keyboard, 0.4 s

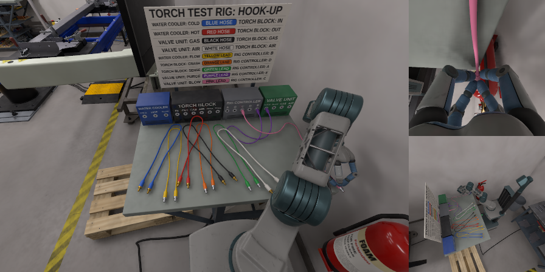R 553 653 317, 16 70 -70, 80 -50 -32, 7, tips 0 -16 154, 21 0 157, 0 10 151, -9 0 151. Base. Head -6 49. Camera 687, 0 75 66, 100 0 0

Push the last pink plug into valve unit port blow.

> a19 r46 w40 i7 q17 j15 x7 thumb 0 5 -3 index -7 0 -6 middle 0 -7 -5 ring 7 0 -5
